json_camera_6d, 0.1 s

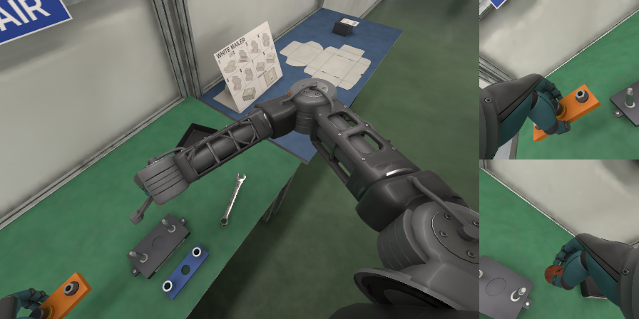R -235 101 580, 0 55 83, -78 -52 34, 18, tips 15 27 124, 24 60 125, 6 61 125, -10 43 56. L -389 309 404, -2 54 84, 79 53 -32, 44, tips 16 -15 125, 25 -74 126, 7 -74 126, -10 -43 56. Base. Camera 701, 0 -55 -83
{"right": {"position": [-0.235, 0.101, 0.580], "rotation": [-0.622, 0.652, -0.433, -0.783, -0.521, 0.340], "gripper": 0.018, "thumb": [0.015, 0.027, 0.124], "index": [0.024, 0.060, 0.125], "middle": [0.006, 0.061, 0.125], "ring": [-0.010, 0.043, 0.056]}, "left": {"position": [-0.389, 0.309, 0.404], "rotation": [0.613, -0.659, 0.436, 0.790, 0.526, -0.316], "gripper": 0.044, "thumb": [0.016, -0.015, 0.125], "index": [0.025, -0.074, 0.126], "middle": [0.007, -0.074, 0.126], "ring": [-0.010, -0.043, 0.056]}, "base": [0.000, 0.000, 0.000]}

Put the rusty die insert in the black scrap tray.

{"right": {"position": [-0.225, 0.054, 0.609], "rotation": [-0.623, 0.651, -0.434, -0.782, -0.523, 0.338], "gripper": 0.003, "thumb": [0.016, 0.043, 0.120], "index": [0.023, 0.053, 0.122], "middle": [0.005, 0.053, 0.121], "ring": [-0.010, 0.043, 0.056]}, "left": {"position": [-0.390, 0.307, 0.401], "rotation": [0.613, -0.658, 0.437, 0.790, 0.525, -0.316], "gripper": 0.029, "thumb": [0.019, -0.049, 0.115], "index": [0.022, -0.056, 0.121], "middle": [0.006, -0.056, 0.119], "ring": [-0.010, -0.043, 0.056]}, "base": [0.000, 0.000, 0.000]}
